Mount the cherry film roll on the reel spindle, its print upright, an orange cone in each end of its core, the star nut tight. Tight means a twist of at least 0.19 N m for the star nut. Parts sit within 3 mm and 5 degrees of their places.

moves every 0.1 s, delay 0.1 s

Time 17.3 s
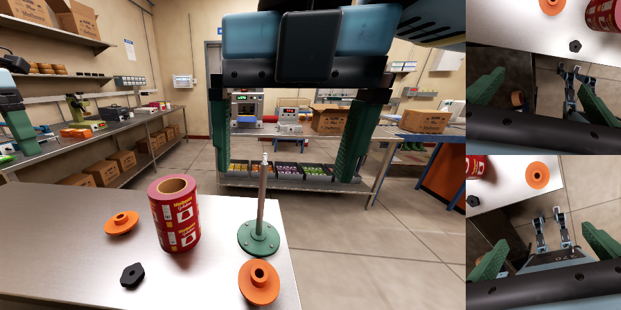C524 R512521289500600500599500484110e577503271 L400528318500600501599500484110e375499249

hold
R500497499 L500497499
R500490498501500500500e500490497 L500490499501500500500e500491498
R499481498e499480494 L500481498e499482496
R499474497501500500500e498475493 L500474497501500500500e501475496
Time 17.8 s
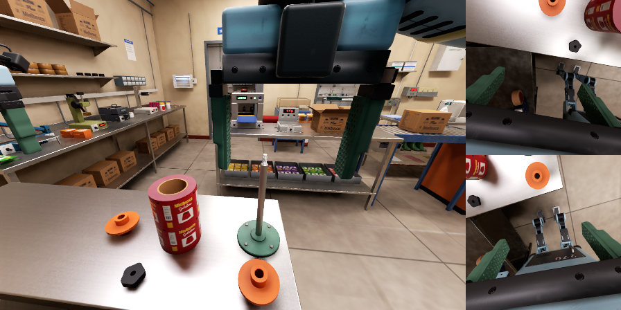C524 R512520289500600501599500484110e577504271 L400527319500600502599501484110e376500250

R500472498e496475493 L499471498e503473496
R500473499501500500500e496476492 L500472499501500500500e503473496
R500478499e498478492 L500477499e502475495
R500481499e498480492 L500481499e502476496
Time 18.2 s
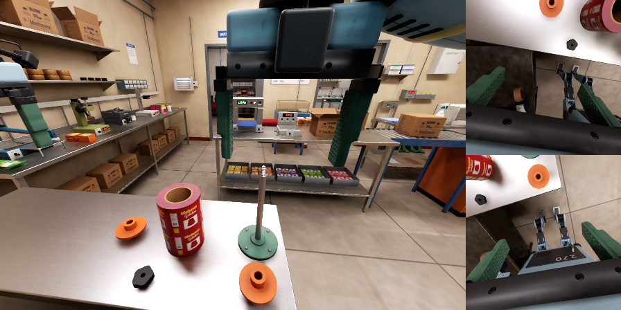C524 R513520294500600503599500484110e577504274 L401526324500600503599501484110e378500254

R500481500e497480491 L500481500e503476496
R500481500e496480490 L500481500e504476496
R500483501e496482490 L500483501e505477498
R501488503499500500500e496484489 L500488503499500500500e506479500
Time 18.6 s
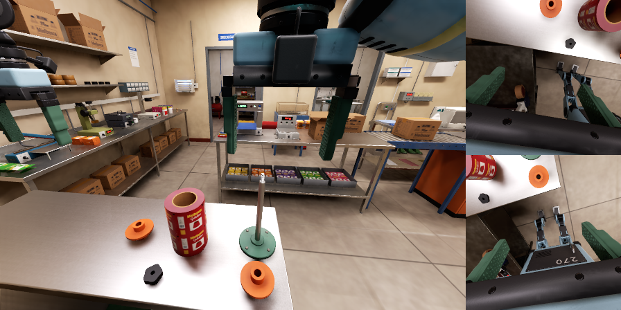C524 R514521303500600503599500484110e577505278 L402528332500600503599501484110e381500261

R501496505498500500500e497489490 L501497505498500500500e506484502
R501503506 L501504505e504493504
R501505505499500500500 L500505504499500500500e501501504
hold
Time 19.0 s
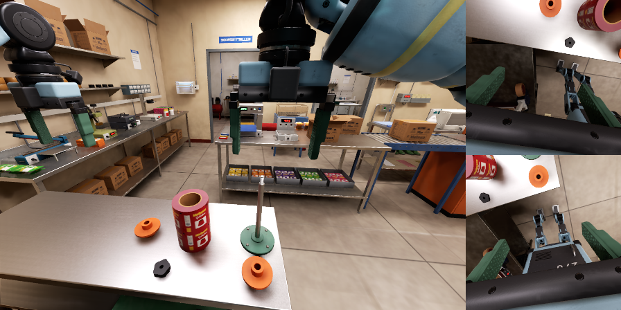C524 R516527313500600500599500485110e577507282 L404534342499600500599501484110e384499270

hold
hold
B503501498
B513504490
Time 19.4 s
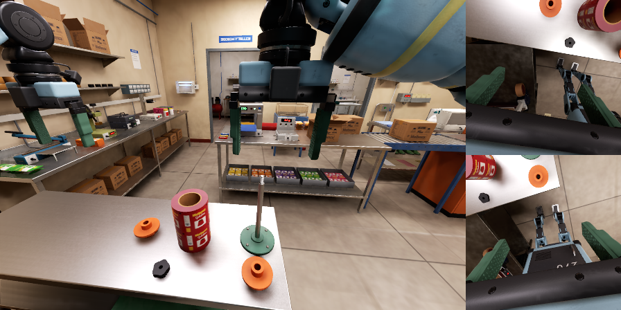C524 R516526312500600500599500485110e577507283 L404533342500600501599500484110e384499270

B528507479
B538509472
B538509473
B527507480
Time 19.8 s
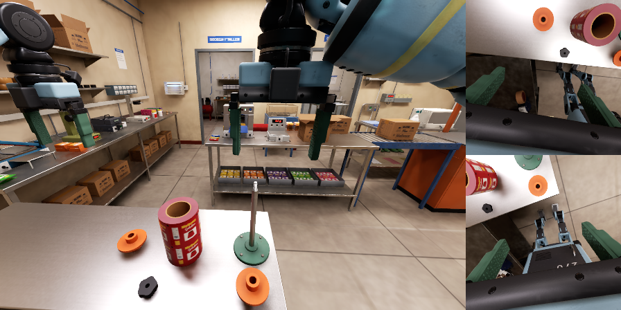C524 R516526312500600500599500485110e577507281 L404533342500600500599500484110e384499266

B511503491
R500495488
hold
hold
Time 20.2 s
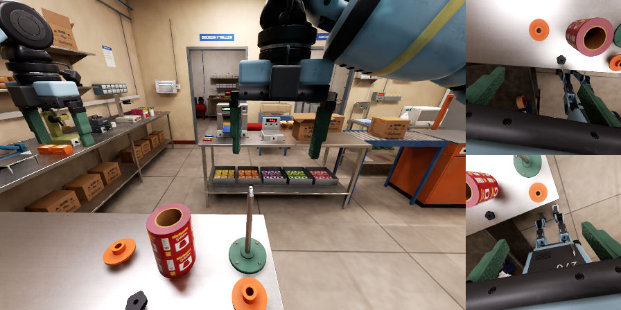C524 R516526312500600501599500485110e577507283 L404532342500600501599500484110e384499271

hold
L500502505
hold
hold
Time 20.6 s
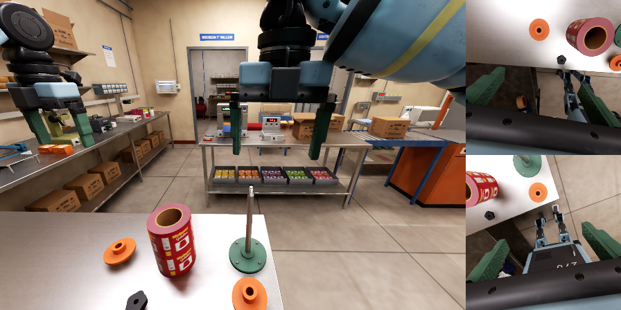C524 R516526312500600500599500484110e577507281 L404533342500600500599500484110e384499269

hold
hold
L496511504501498500500
L491522504503496500500
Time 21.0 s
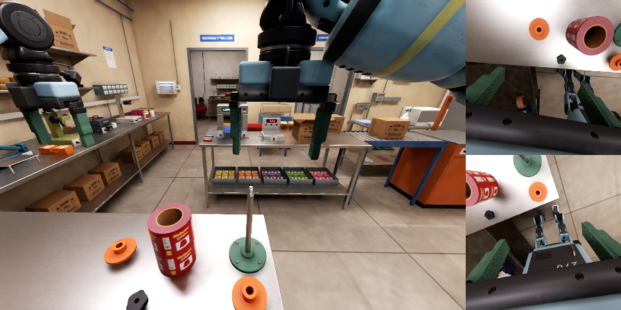C524 R516526312500600500599500484110e577507282 L404533342500600501599500484110e384499269

L485533505506493500500
L482542506507492500500
L482550507508492500500
L483555509509493500460
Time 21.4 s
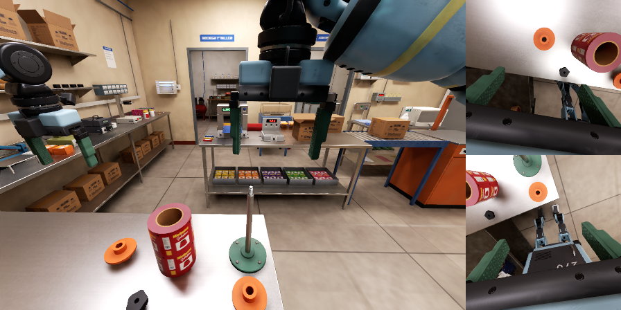C524 R516526312500600500599500485110e577507282 L398547344499600508600501493110e376506267

L485557508509495500460
L488558506509498500460
R500499499 L492558505510501500500
L496559504510504500500
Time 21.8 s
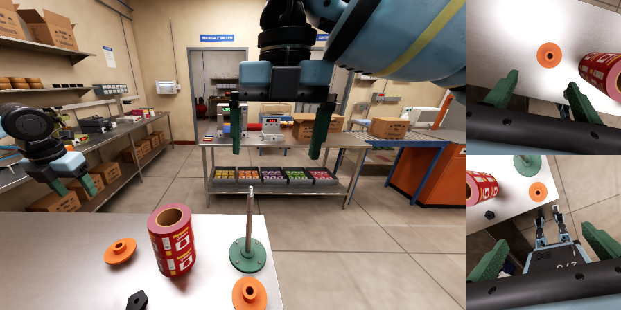C524 R516526312500600500599500484110e577507282 L391575347498597523600502500066e366520263

L501559503510507499500
L506559502510510499500
L511557501509514498500
L514556500509516497500
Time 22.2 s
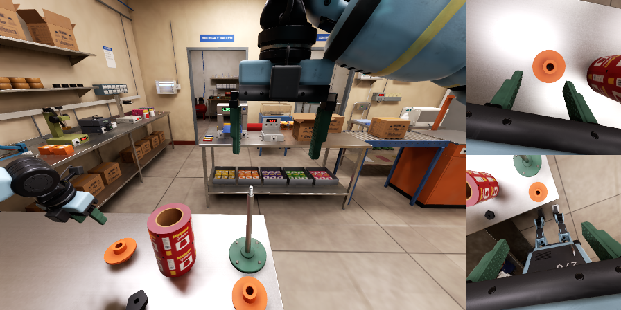C524 R516526312500600500599500484110e577507282 L392602348504593537599501488062e358540259

L513551503507513498500e500513501
Re500502501 L510543508505508499500e509467520
L507531510502504500500e513465527
L506522510
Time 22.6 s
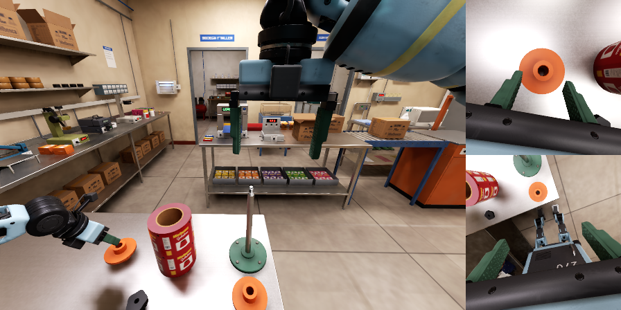C524 R516526312500600501599500484110e577508283 L397622350513589544596500471062e358546260

L502513506
L500502503501500500500
L500499500
hold
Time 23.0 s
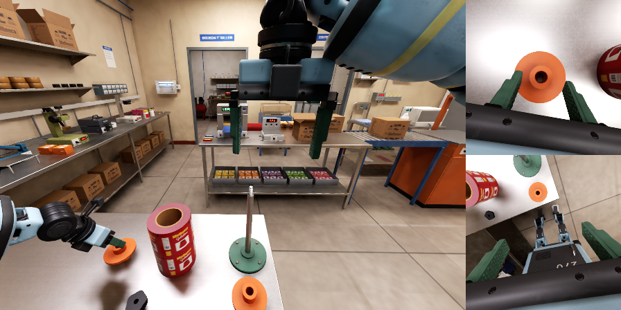C524 R516526312500600500599500484110e577507282 L398627352514589544595500470062e361540267

L500502501
L499511503500499500500
L498520505500498500500
L499523507
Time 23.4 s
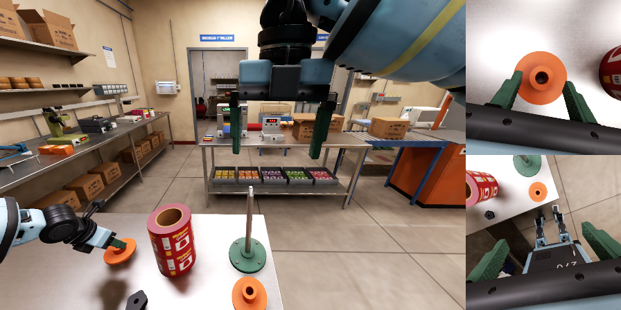C524 R516526312500600500599500484110e577507282 L398630352513589544596500471062e362540268

L502519509500500500460
L502511505500500500460
L501503501500500500460
L500500500500500500460
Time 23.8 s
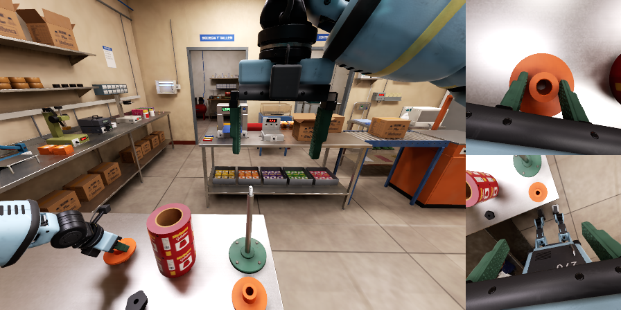C524 R516526312500600500599500484110e577507282 L398637355513589544596500472040e366539276

L500499500500500500490
L500499500500500500490
L500499501500500500490
hold
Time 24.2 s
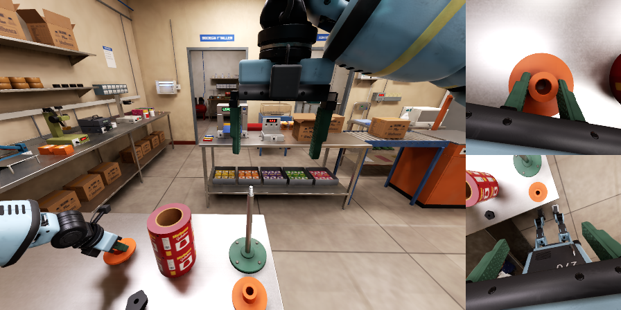C524 R516526312500600500599500484110e577507282 L398637355513589544596500472039e366539276

hold
hold
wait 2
R499506503498502505500e507499498 L500488499
R497513506496505510500e515502497 L500476497500499499500
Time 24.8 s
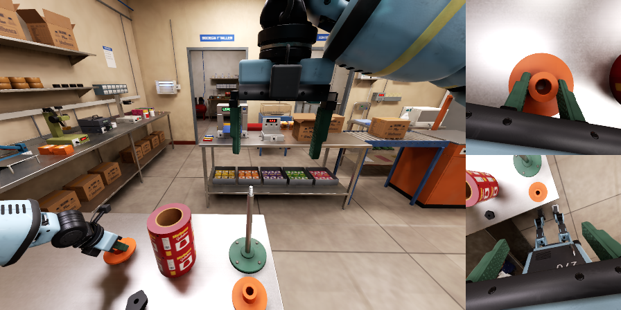C524 R515526312499600500599501484110e577507282 L398636355513589544596500472039e366539276

R497518508494507516500e523508498 L500467491498496497500
R496522510493508519500e527516501 L499463485496494495500e484508468
R497520510494508517500 L499471481494493494500e483522468
R497515508495506513500 L499481481493492494500e485536471
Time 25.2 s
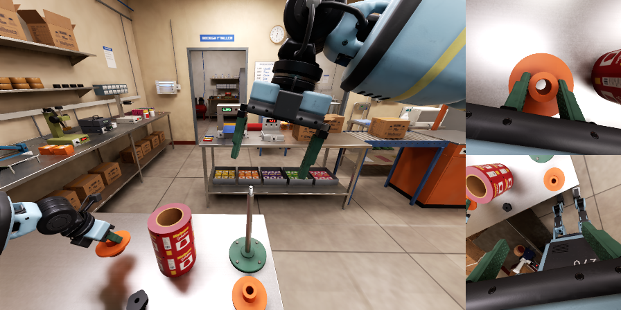C524 R514535317475597492594522472110e586511282 L398622351515590541597494478039e361540266

R496511506495505512500 L498485481493491494500e489550473
R496511506495505511500 L499485481493492494500e495560477
R497514508494507515500 L501480476491490491500
R496518511492510520500e523538504 L502472468488485487500
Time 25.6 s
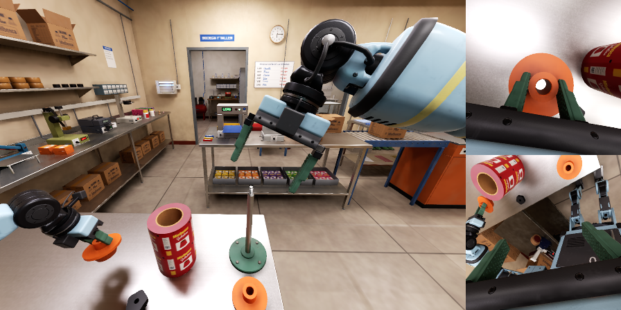C524 R512540319457589488586536463110e593519284 L398614342519592534598483492039e356561254

R496519514490511523500 L504469463486483484500
R495517514489512524500 L509467466486484482500
R494515514489512525500 L514467471486486480500
R494512514489512525500 L518466476487488479500
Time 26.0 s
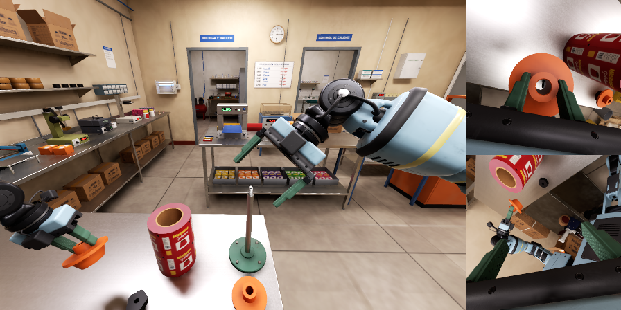C524 R510548325427567486561554442110e603537286 L400600328535591522589460521039e358577248

R495509514489512524500 L524465481487490478500
R495507514488512523500 L530465486488491476500
R495505514488513523500 L534465492488493476500
R496503513489513523500e509536491 L538465497488495475500
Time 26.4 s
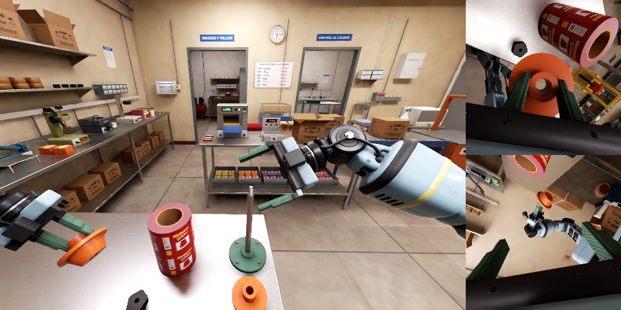C524 R508551332406534492527558424110e609555283 L412585321562577514567439542039e359580248

R497500513489513523500e507534490 L543465502487497474500
R497497514488514523500 L547466506487500474500
R497496511490511519500 L541472508490501479500
R498497507494508513500 L529481508493500485500e497475509
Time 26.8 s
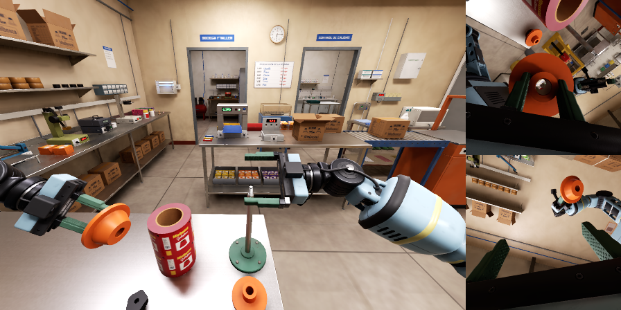C524 R506551337400503507495549413110e612571279 L429572322584555504544428554039e358573253

R498496505496506509500 L521487507494501489500e498477508
R499497504496505508500 L519489506495501490500e502489512
R499497505496505508500 L519489507495501491500e506508516
R499498505495506509500 L521489509494501490500e513529523
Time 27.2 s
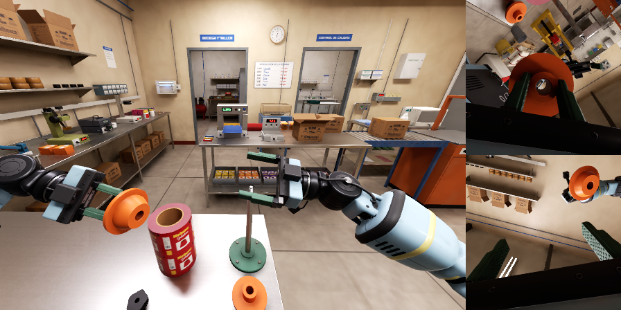C524 R506549340403487519478538410110e611578277 L441565325593537498530427561039e358565258

R498495506494507511500 L529484513492502487500e525545535
R499492507494508512500 L537480515491504485500e533544542
R499494507494508512500 L544479519489506483500
R500496506495507510500 L549478523487507482500
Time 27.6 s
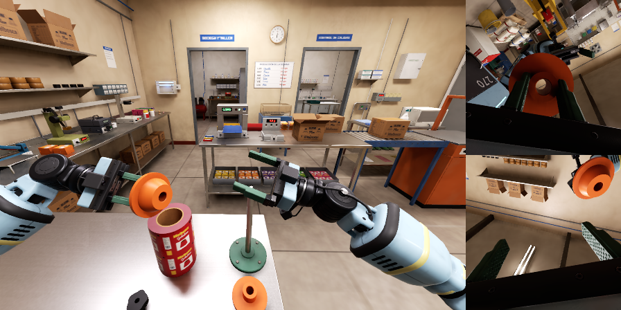C524 R505547343409473531463525411110e610584276 L455558331598517490519430569039e368581272

R500496503497505507500 L551477525487508482500
L551478526487509483500
L547481525487508484500
L542483523488507486500
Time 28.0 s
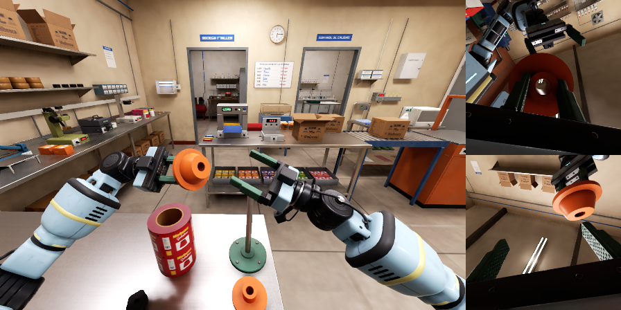C524 R505546344413467537456518412110e607589275 L477548342596488476512441580039e390591293

L533487519491506488500e547509520
L523490514493504491500e539508513
L513494510495502495500
L505497504
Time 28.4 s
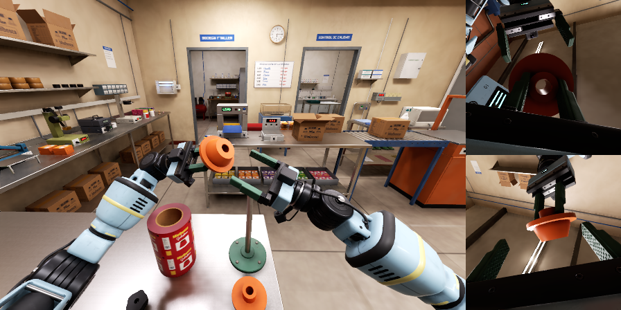C524 R505546344413467537456518412110e607589275 L489544349591471471511450586039e410595303

hold
hold
L499500500500500499500
hold
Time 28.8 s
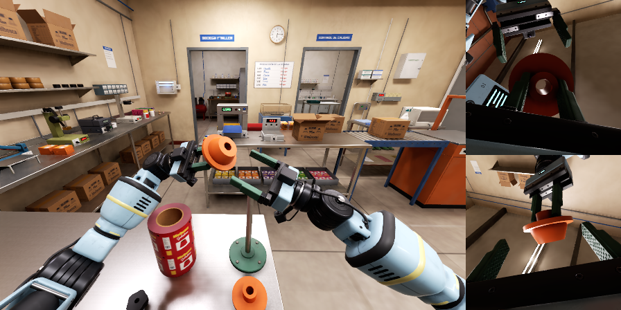C524 R505546344413467537456518412110e607589275 L491543350591469471511451586039e413595304

hold
R492496502 L500499500
R482491504
R474488506501500501500
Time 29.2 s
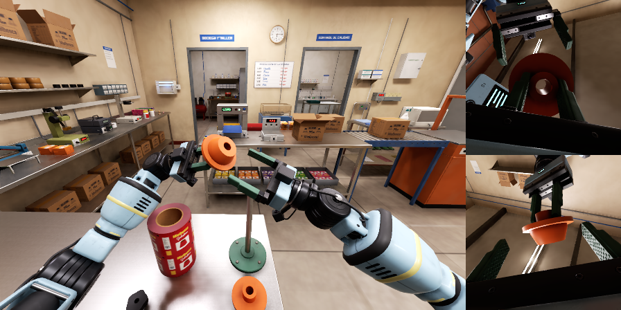C524 R502544344413467537456518412110e606589276 L491543350590468471510451586039e413595304

R472487508
R473488508
R476489508
R480492508500501500500
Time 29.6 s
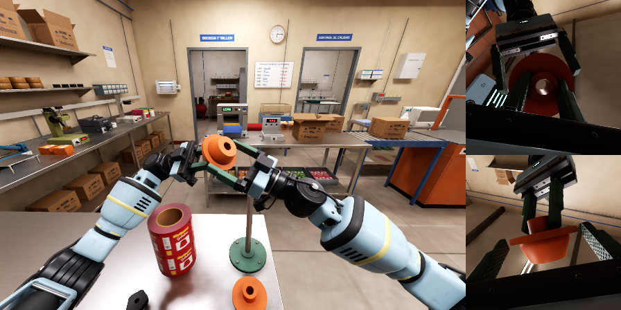C524 R492540347413466537456518412110e598584284 L491543350590468471510451586039e413595304

R484494506501501500460
R492496503501500500460
R498499501500500500460
R500500500500500500490
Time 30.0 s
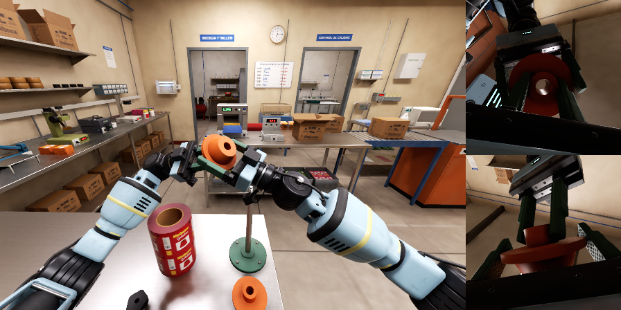C524 R485537350414466537455519413100e592582287 L491543350590468471510451586039e413595304

R500500500500500500490 L501500500500500500517
R500500500500500500490
hold
hold
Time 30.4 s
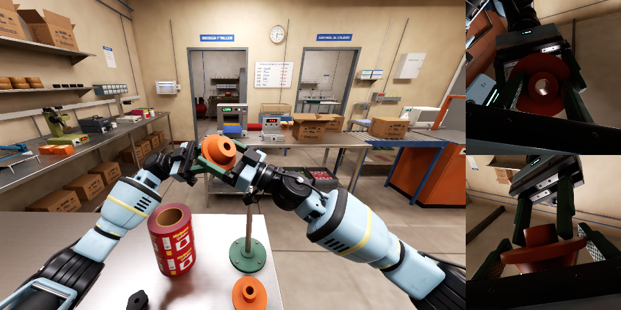C524 R485537350414466537455519413100e592582287 L491543350590468471510451586056e413595304

R501498499 L499501500500500500540
R507492495 L490504504500499501540
R513489492499499499500 L482508508502499504540
R515497494497496493500 L486512510506497510500
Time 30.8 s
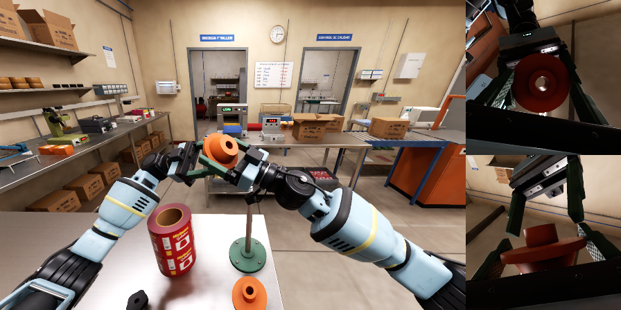C524 R487535348414466537455519413100e593581287 L488544351591470472510450586092e412595303

R515510500495493487500 L494513510509495516500
R513522508494491482500 L501514511511494521500
R511531512492490479500 L504514512513494523500
R511533513491491478500 L503514512513494523500
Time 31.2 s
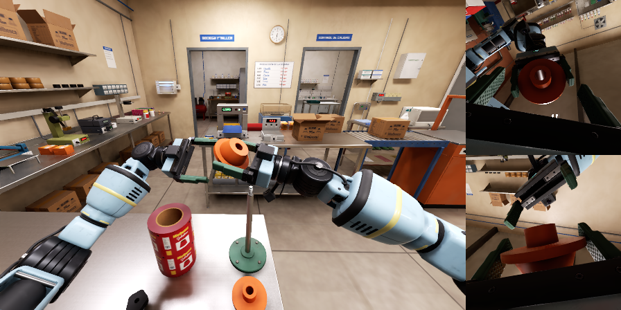C524 R492540349406484530467520408100e603567286 L486549356597493475517443581110e407587306

R514531512490492478500 L502514512513493523500
R517528510489493478500e495462504 L501512511512494521500
R519524508489494478500 L501510509510495518500
R519519505490495480500 L501508507507496513500
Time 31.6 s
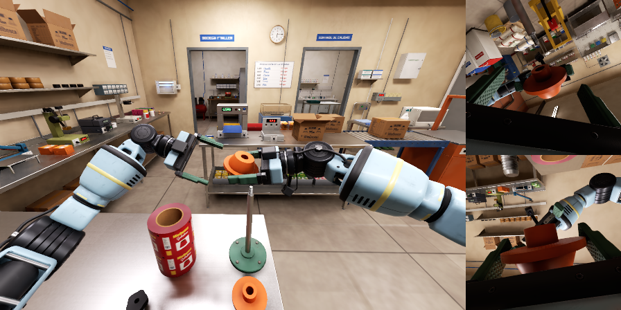C524 R499555355404524515487512402100e602552288 L487556361593533487532437570110e404576309

R517514503490496483500 L501505505505497509500
R513510503492498488500 L500503503503498505500
R509506502495499492500
R505503501497499495500
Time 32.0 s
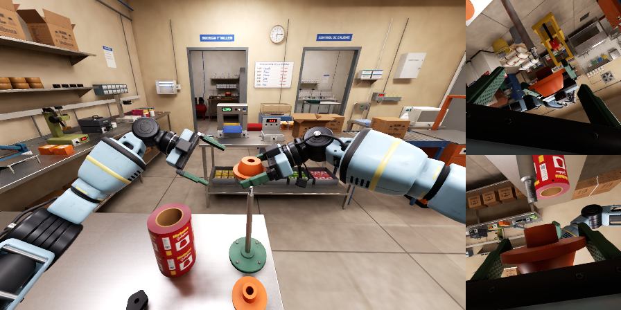C524 R506561356411546506494501400100e598542289 L487558363589545493537436567110e404571310

R501500500
hold
hold
R501501500 L500501499500500501500
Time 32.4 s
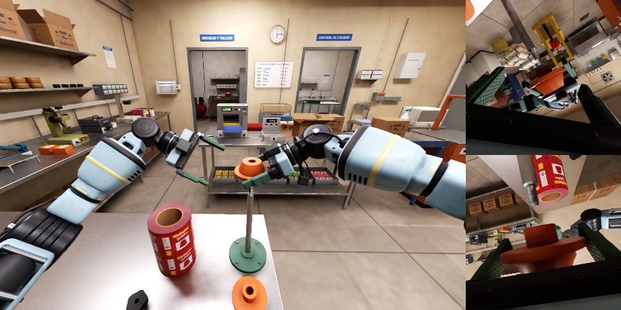C524 R507561356413549504495499400100e597541289 L487558363589545493537436567110e404571309

R500506499501500501500 L500506499502501504500
R500513499501500502500 L499513498504501507500
R500516500 L498520497505500511500
R500515500 L496524496506500514500
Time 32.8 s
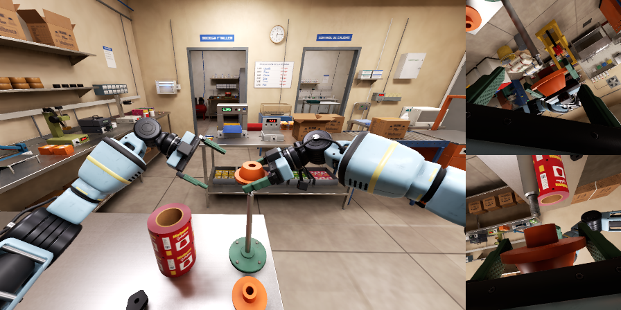C524 R507566356412547505494500400100e598543289 L486562362585552494542437565110e403571309

R500514500 L495525496506501515500
R500515500 L494525496507502516500
R500515500 L493523496507502516500
R500515499 L493521497507502516460
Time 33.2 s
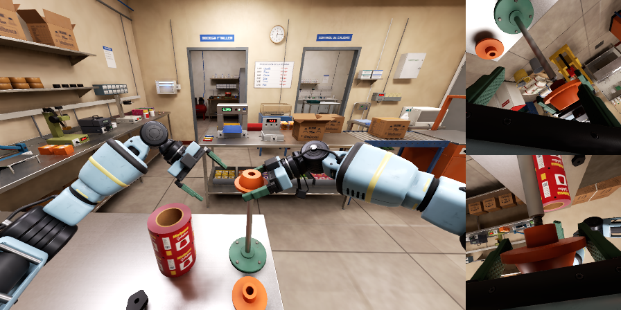C524 R507572356412547505494500400100e598547289 L484573360571570499558442558110e402570309

R500517499 L492519497507502516460
R500521500 L491517497507503516460
R500530500 L489515497507503516462
R500538500 L489513497507504516500
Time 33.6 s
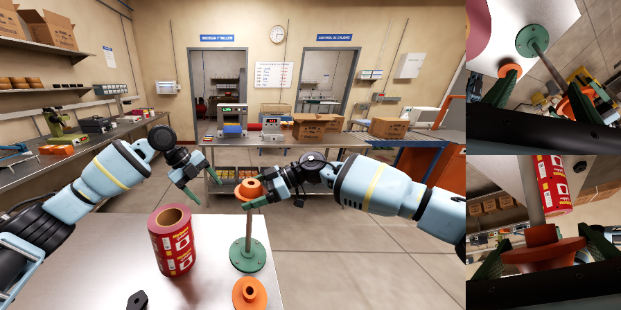C524 R507581356412547505494500400100e599552290 L481581359552585505573453549068e401567309

R500542500 L489510497507504515500
R500544500 L488509497507504515500
R500545499 L486508497507505515500
R499545499 L486505498507505515500
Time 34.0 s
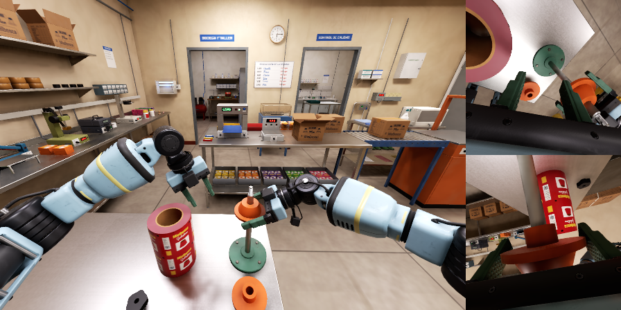C524 R507600356412547505495500400100e597563290 L475586358531594512585467540052e401564310

R499545499 L486503498508505515500
R500546499 L486501498508506514500
R499545499 L484499498508506514500
R499543499 L484498499508505514500
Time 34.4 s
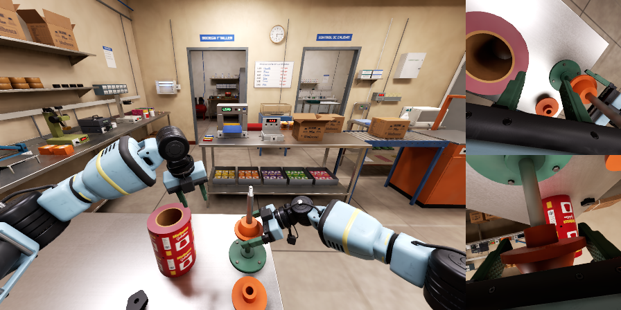C524 R507618356412547505494500400100e594575289 L470587357514597520593481530052e400561310

R499535499 L485499499508505513500
R499528499 L486501499507505512500
R499522499 L490508499505504508500
R499519499 L495515500502502504500
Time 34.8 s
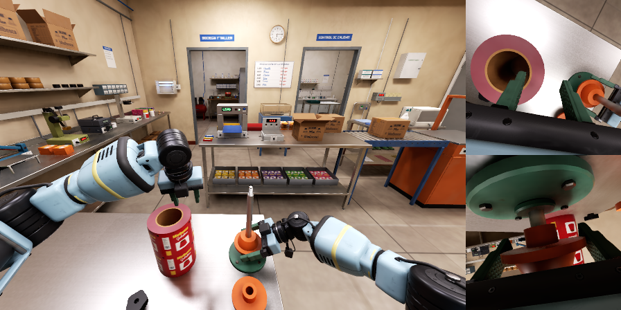C524 R507635356412547505494500400100e588584288 L463587357495595532598498520052e399559309

R499511499 L498512500
hold
hold
hold
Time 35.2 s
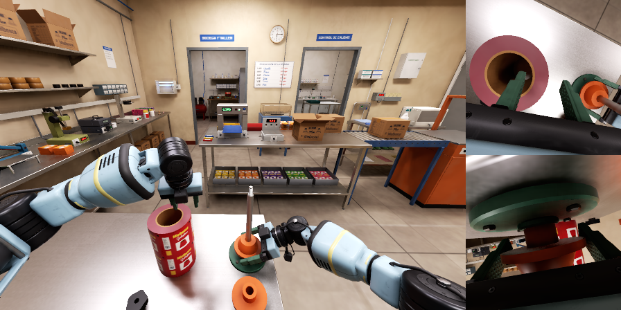C524 R507639357412547505494500400100e585587288 L462591357494594533598500519052e398561309

L499509501
L498518502501499500500
L497523501
L498523500
